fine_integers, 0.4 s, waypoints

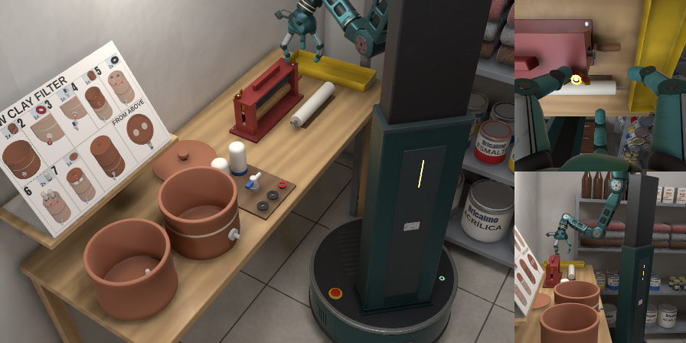R 395 220 940, 0 0 -100, 31 -95 0, 87, tips 0 -53 153, 45 26 153, -45 26 153. Base. Camera -1302 531 2021, 73 -6 -68, -13 -99 -6
39475,22034,94050,-31013,-4920,9,8743,0,-5250,15252,4477,2585,15281,-4490,2592,15283,0,0,0

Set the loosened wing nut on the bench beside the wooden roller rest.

39410,23055,93970,-31010,-4926,16,8754,0,-5183,15251,4524,2570,15283,-4535,2576,15284,-1,0,-2
